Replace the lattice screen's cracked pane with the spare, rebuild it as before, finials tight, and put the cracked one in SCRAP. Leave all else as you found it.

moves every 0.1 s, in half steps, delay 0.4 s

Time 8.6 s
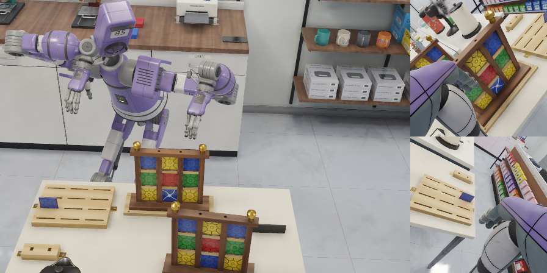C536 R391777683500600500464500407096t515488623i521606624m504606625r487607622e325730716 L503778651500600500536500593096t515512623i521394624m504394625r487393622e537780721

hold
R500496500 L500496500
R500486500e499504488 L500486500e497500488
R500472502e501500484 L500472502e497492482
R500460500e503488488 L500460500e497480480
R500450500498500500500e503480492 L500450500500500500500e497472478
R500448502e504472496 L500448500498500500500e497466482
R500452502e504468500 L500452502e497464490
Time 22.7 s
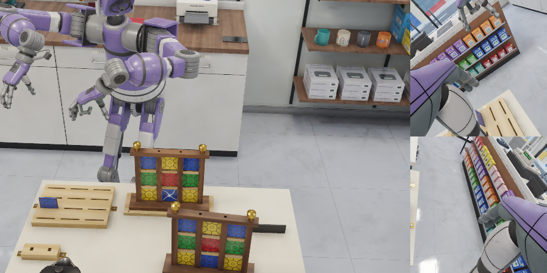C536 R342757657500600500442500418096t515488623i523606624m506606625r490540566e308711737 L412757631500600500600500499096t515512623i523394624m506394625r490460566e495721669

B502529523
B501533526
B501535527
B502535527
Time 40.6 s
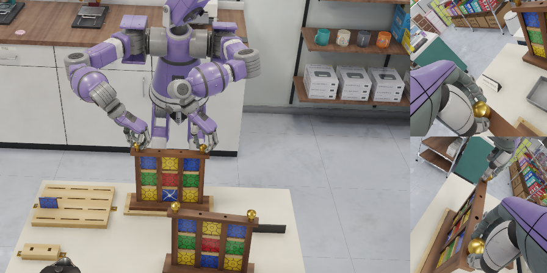C536 R454771611500600500598500482020t515530624i524565625m506565625r490543556e393732675 L512771610500600499409500542020t514471624i524435625m506435625r490457556e549716665

R502498500500506500500t501500500i500499500m500499500 L502498500502504500500t500501500i500501500m500501500e498482504
R500498500500506500500t500499500i500501500m500501500 L502498500502506500500i500499500m500499500e500486504
R500500500500512500500t500499500i500502500m500502500 L500500498502514500500t500501500i500498500m500498500e506486506
R500502500500544500500t500499500i500503500m500503500 L500500500500544500500t500501500i500497500m500497500
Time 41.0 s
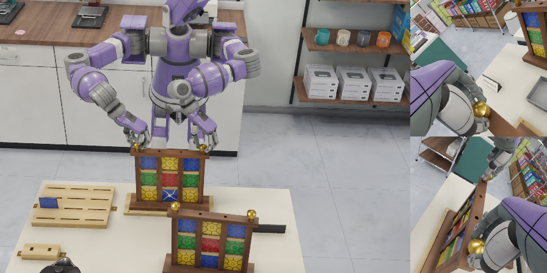C536 R454771610500600500598500482020t515530624i524565625m506565625r490543556e393731675 L512771610500600499409500542020t514471624i524435625m506435625r490457555e549716665

R500500500500578502500t500499500i500503500 L500500502500576500500m500497500
R500496502498592500500 L502498502500590500500i500499500
R502498502500592500500t500498500r500500501 L502500502500592500500
R500500500500592498500m500501500r500499505 L500500500500594500500t500501500r500501502
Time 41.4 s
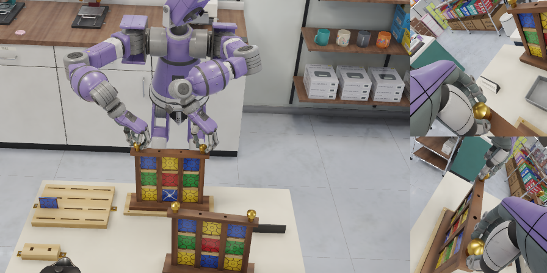C536 R454770610500600500597500476024t515527624i524566625m506566625r490543556e392731675 L512771610500600500412500547025t514474624i524434625m506434625r490457555e550712666

R500502498500596500500t500498500e513488491 L500502498502596500500r500501503
R500500498500600500500r500499505 L500502500502598500500i500499500m500499500r500502506
R502498498500596500500r500499505 L502500500500594502500t500501500r500502506
R502500498500594500500i500501500r500499505 L502500500500592502500r500501506e537526522
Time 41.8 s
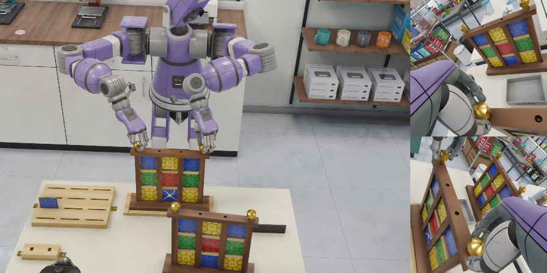C536 R454770611499600500564501423028t515526624i524569625m506569625r490543556e385726681 L512771610501600500457500590028t514474624i524432625m506431625r490457555e566712671

R500500498500590500500e562482464 L502500498500590502500i500499500r500500504
R498500500500588502500e572476465 L500500498500588502500t501501500r500500503
R500498500500592502500 L500500498500588500500e489550483
R502502500502596502500e586482469 L500500498500594500500
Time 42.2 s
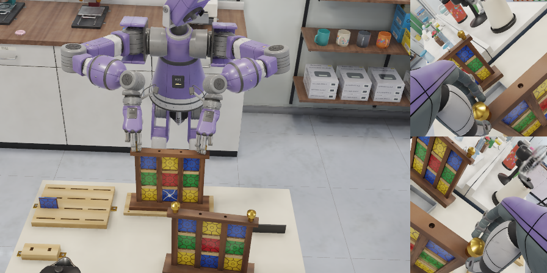C536 R454770611500600500496500400030t515524624i524569625m506569625r490541563e391724677 L512771610501600500528500596029t514475624i524431625m506431625r490459561e579718678

R502506500502592500500e587468477 L502504500502592500500
R500498500500558502500 L500500500500558502500
L498500502500522500500
hold
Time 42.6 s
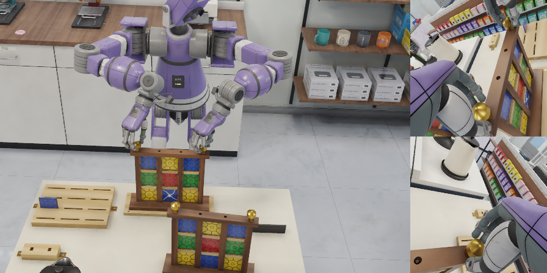C536 R454770610500600499434500425031t515524624i524570625m506569625r490541566e405720669 L512770610501600500582500558031t515476624i524430625m506430625r490460566e581725678

R500500502
hold
L500500498
hold
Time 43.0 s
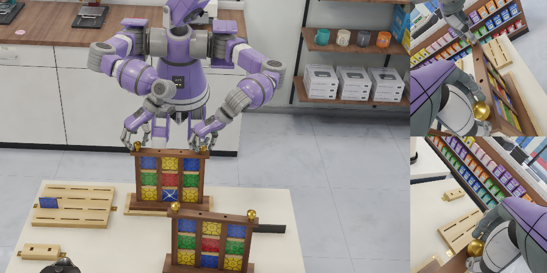C536 R454770610499600500408499460031t515524624i524570625m506569625r490541566e417716666 L512771610500600500599500517031t515476624i524430625m506430625r490460566e574730673

R502500498
hold
hold
hold
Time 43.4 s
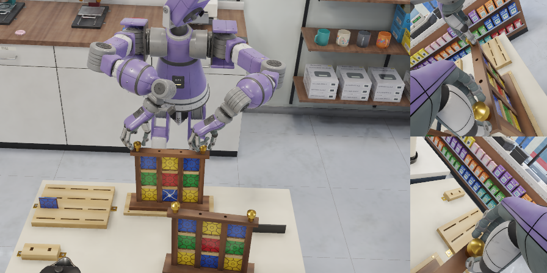C536 R454770611499600500409499460031t515524624i524570625m506569625r490541566e417716666 L512771610500600500599500517031t515476624i524430625m506430625r490460566e574730673

R500500500500498498500t500506500i500496500m500495500e496490504 L500500500500498500500t500495500i500505500m500505500
R500500500500496498500t500511500i500491500m500490500e498484504 L500500500500494500500t500489500i500510500m500510500e504508504
R500500500500494500500i500490500m500490500e500484504 L500500500500492500500t500496500i500504500m500503500
R500500500500486500500t500503499i499500500m500499499e490486507 L500502500500488500500t500494498i499500499m500500499r500500499
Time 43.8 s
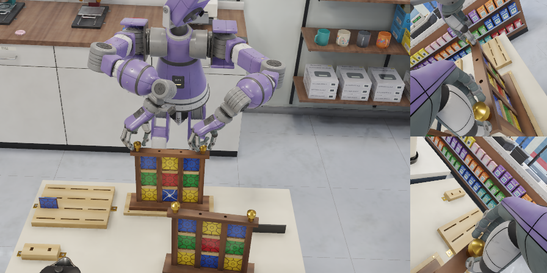C536 R454770610499600500409500459031t515524624i524570625m506569625r490541566e418716666 L512771610500600500599500517031t515476624i524430625m506430625r490460566e574730673

R500502500500456500500t501512496i499500499m500496497r500500498 L502502500500456500500t502485495i498503498m499504497r500500497
R500502500500422500500t502521492i498495497m500492495r500500497 L500502500500422500500t503478492i498508497m499508496
R498500502500410500500t501523492i499492497m500490496 L498500502498410500500t503481494r500500497
R498500500500410500500i499491498m499488496r500500497 L498500500498412500500t503481494i499511497m500510497r500500497e519460521
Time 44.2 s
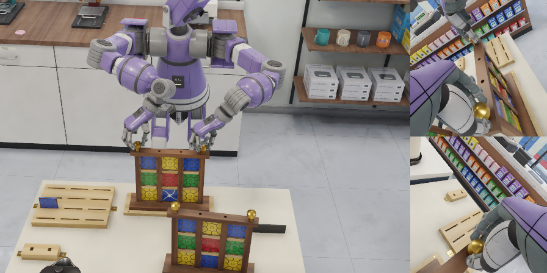C536 R454770610500600500410500456021t515528626i524563626m506565626r490541566e418713667 L512770610500600500598500522023t515473625i524435625m506435625r490460566e575731673

R498500498500408500500i499491498r500500497 L498500498500410502500e502470506
R498500498500406498500t500521493 L498500498500406502500r500500497e487490491
R498500498500404498500r500500497 L498500498500402502500
R498500498500404498500 L500500498500402500500r500499497
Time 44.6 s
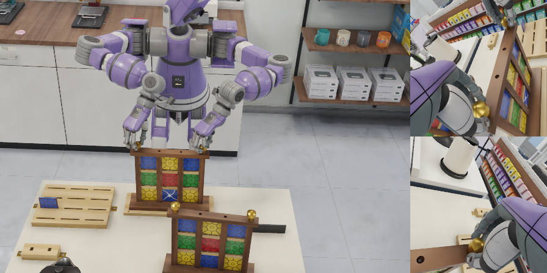C536 R454771611499600500448500415020t517530624i524565624m506565625r490541563e406712671 L512771610501600500571499570020t515470623i524434625m506435624r490460562e581727678

R498500496500406498500 L500500498500404500500
R498500496500412498500t499522493r500501498 L500500498500408500500e436484464
R500500498500412500500 L500500498500410500500r500499499e426478465
R500500496500410500500e511542485 L500500498502410500500
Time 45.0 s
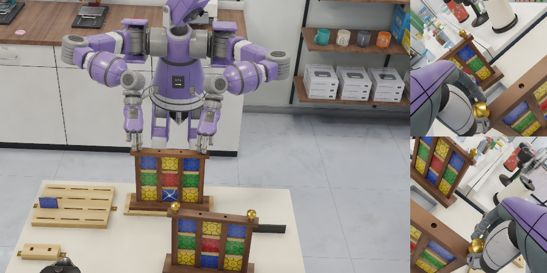C536 R454771611499600500517500401020t516530624i524564625m505565625r490541559e391716679 L512771610500600500508500600020t515470624i524435625m506435625r490460559e579723677

R500500496502404500500r500501499e530558468 L500500500502404500500e412490469
R500502498502406498500 L500502500502406500500r500499499e412478475
R502502500502438498500 L500500500500440498500
R502500500500478498500 L502500500500480498500
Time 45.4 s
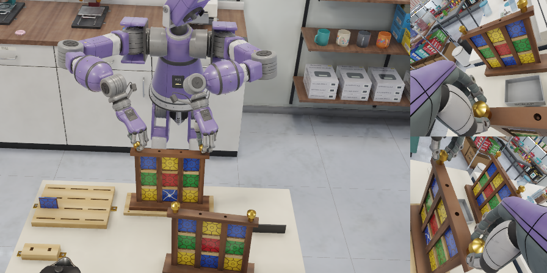C536 R454770611499600500575501434020t516530624i524564625m505565625r490542557e386722681 L512771610500600499443500582020t515470624i524435625m506435625r490458557e566719670

Rt498521492r500501499 L502500502500496500500
hold
hold
hold
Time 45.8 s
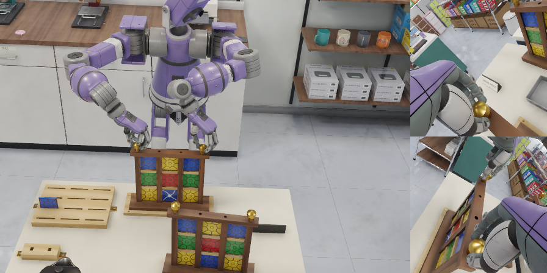C536 R454770610500600500598500482020t516530624i524564625m505565625r490542556e393731675 L512771610500600500409500542020t515470624i524435625m506435625r490457556e549716665

hold
hold
hold
R502500498502504502500t499511497i499496499m500494498 L502500500500504500500t501490497i499505499m500504498e502488504
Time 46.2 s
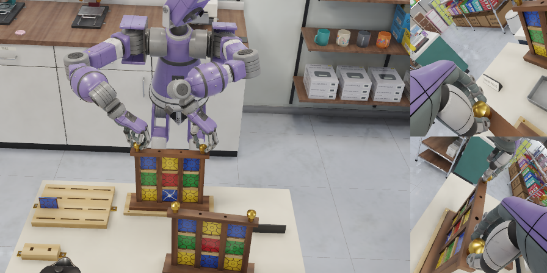C536 R454771610501600499598499482020t516529624i524564625m505565625r490543555e393731675 L512771610500600500409500541020t515471624i524435625m506436625r490457556e549716665

R502500498502506502500t500501500i500499500m500499500 L502500498500506500500t499500500i500501500m500501500e502482506
R502500500500506500500t500499500i500501500m500501500 L502500500500506500500t500501500i500499500m500499500e500484504
R502500500500514500500t500499500i500502500m500502500 L500500500500512500500t500501500i500498500m500498500e508488505
R500500498500546500500t500499500i500503500m500503500 L500500498500544500500t500501500i500497500m500497500
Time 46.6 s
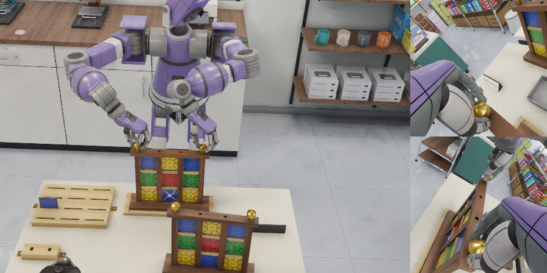C536 R454771610500600500598499482020t515529624i524564625m505565625r490543555e393731675 L512771610500600500409500541020t515471624i524435625m506436625r490457556e549716665

R500500498500578500500t500499500i500503500m500503500 L500500500500578500500m500497500
R502500502500588500500t500498500i500503500m500503500 L502498502500590500500t500501500i500499500
R502500504500588500500i500501500 L502498502500590500500
R500500500500590500500r500499503 L500500500500590502500
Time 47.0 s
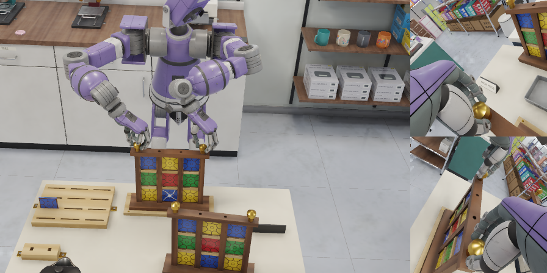C536 R454771610500600500596500471025t516526625i524566625m505566625r490543555e392731675 L512771610500600500414500551025t515473624i524434625m506434625r490457556e550712666

R500500498500594500500i500501500m501500500r500499505 L500502498500592502500t500501500r500501504e572518538
R502500498500598500500m501500500r500499505e531488478 L500502498500596500500i499499500m500499500r500501505
R502498500498598500500r500499505 L502500500500596500500t500501500r500501505
R500502500500592500500r500499505 L502500500500592502500r500501505
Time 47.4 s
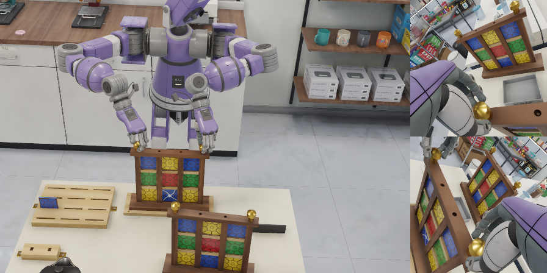C536 R454771611499600500558501418029t515525625i524569625m505570625r490543556e386726681 L512770610501600500464500593028t515475624i524432625m506431625r490457556e566713671

R500498498500592500500r500499504e564484464 L500498498500592502500i500499500r500501505
R500500498500592500500r500499503e574478463 L500500498500590502500r500501504
R500500500500590502500 L502500498500588502500
R500502502502594502500e584490467 L502502498500592500500e472558472
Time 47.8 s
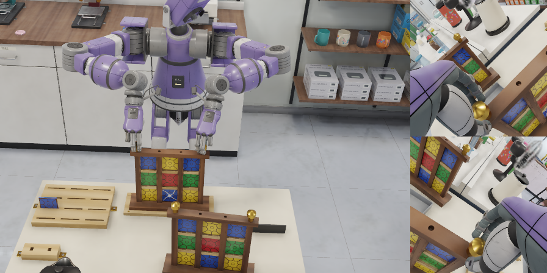C536 R454771611500600500490500400030t515524625i524569625m506570625r490542562e391722677 L512771610501600500534499594029t515475624i524431625m506431625r490458561e579717678

R500500500502594500500e587474477 L500500498500594500500
R500500500502562500500 L498504500500562500500
L498500502498526500500
R500500504500504502500
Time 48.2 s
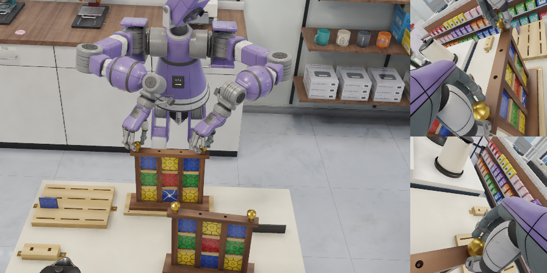C536 R454771610500600499429500429030t515524625i524570625m506570625r490540566e405719669 L512770610500600500586500552030t515475624i524430625m506430625r490460566e581724678

R500500502
hold
L500500498
hold
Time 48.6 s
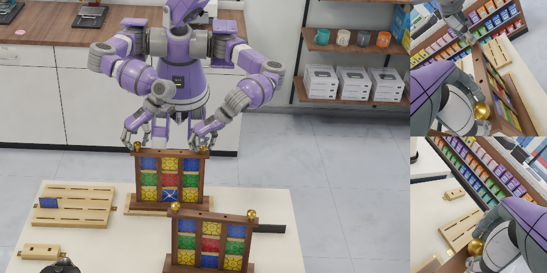C536 R454770610500600500408500460030t515524625i524570625m506570625r490540566e417716666 L512771610500600500599500516030t515475624i524430625m506430625r490460566e574731673

hold
L498500498
hold
L500500500
